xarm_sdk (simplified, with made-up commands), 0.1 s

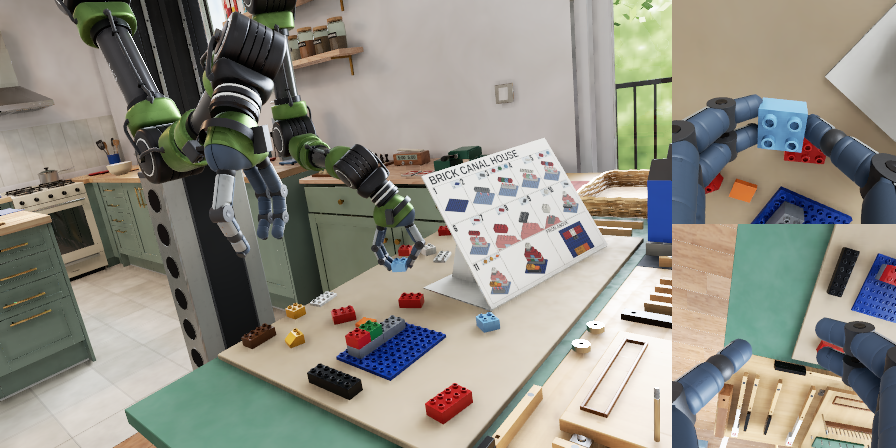R 600 -319 316, 0 0 -100, -33 94 0, 45, tips 0 -32 145, 12 30 146, -12 31 146. L 444 142 88, -2 1 -100, 92 39 -2, 25, tips 0 20 144, 12 -22 147, -12 -22 147. Base. Camera 1102 -653 467, -70 66 -25, 71 69 -17
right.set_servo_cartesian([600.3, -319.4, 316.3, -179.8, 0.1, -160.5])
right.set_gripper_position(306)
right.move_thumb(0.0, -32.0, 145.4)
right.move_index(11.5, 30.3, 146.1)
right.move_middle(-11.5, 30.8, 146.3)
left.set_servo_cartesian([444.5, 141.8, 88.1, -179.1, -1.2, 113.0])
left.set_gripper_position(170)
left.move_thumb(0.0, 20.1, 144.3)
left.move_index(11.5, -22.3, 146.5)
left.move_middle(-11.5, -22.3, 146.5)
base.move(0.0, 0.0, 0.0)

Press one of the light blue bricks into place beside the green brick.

right.set_servo_cartesian([600.0, -319.5, 316.4, -179.8, 0.0, -160.5])
right.move_thumb(0.0, -31.7, 144.7)
right.move_middle(-11.5, 31.0, 146.3)
left.set_servo_cartesian([471.8, 81.4, 86.0, -178.6, -0.2, 105.0])
left.set_gripper_position(70)
left.move_thumb(0.0, -3.3, 133.7)
left.move_index(11.5, -1.3, 138.5)
left.move_middle(-11.5, -1.2, 138.5)
base.move(-0.1, -0.1, 0.0)
